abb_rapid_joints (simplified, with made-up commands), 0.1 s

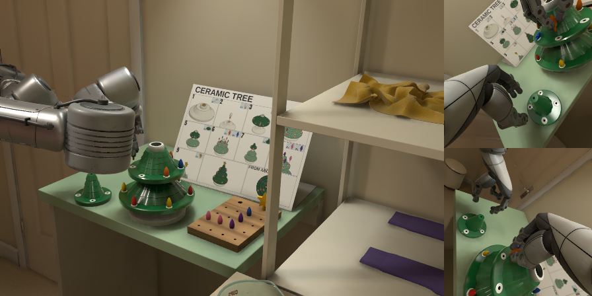R joints 64 64 -69 128 60 -46 14, 589 -113 179, 22 0 -98, 37 93 8, 3, tips 17 39 134, 26 58 136, 7 60 136, -12 46 60. L joints 58 39 -76 134 26 -101 99, 515 46 109, 1 0 -100, -100 0 -1, 44, tips 14 -21 134, 25 -81 135, 7 -81 135, -11 -44 71. Torso joints 826. Base. Camera 86 -1229 655, 54 76 -36, 82 -57 2
T_ROB_R: MoveAbsJ [64.2,64.4,-69.1,128.2,59.5,-45.9,14.5], v10, fine, tool0;
T_ROB_R: g_MoveTo 3.4;
T_ROB_R: Set_thumb [16.7,39.1,133.9];
T_ROB_R: Set_index [26.0,57.8,135.7];
T_ROB_R: Set_middle [7.0,59.6,135.5];
T_ROB_R: Set_ring [-11.6,46.3,60.1];
T_ROB_L: MoveAbsJ [57.7,39.0,-76.5,134.5,26.4,-101.4,98.9], v10, fine, tool0;
T_ROB_L: g_MoveTo 44.1;
T_ROB_L: Set_thumb [13.7,-20.7,134.0];
T_ROB_L: Set_index [25.5,-81.1,135.5];
T_ROB_L: Set_middle [6.7,-80.9,135.5];
T_ROB_L: Set_ring [-10.7,-43.5,71.3];
Set_torso [826.3];
Set_base [0.0,0.0,0.0];

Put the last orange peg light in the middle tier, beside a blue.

T_ROB_R: MoveAbsJ [62.7,63.7,-69.4,127.8,57.5,-45.4,14.7], v150, fine, tool0;
T_ROB_R: g_MoveTo 0.0;
T_ROB_R: Set_thumb [15.7,47.2,131.7];
T_ROB_R: Set_index [25.0,54.2,134.5];
T_ROB_R: Set_middle [6.7,54.6,133.4];
T_ROB_R: Set_ring [-11.6,46.3,60.0];
T_ROB_L: Set_thumb [13.7,-20.3,133.8];
T_ROB_L: Set_middle [6.7,-81.1,135.5];
T_ROB_L: Set_ring [-10.7,-43.5,71.4];
Set_base [0.0,0.1,0.0];
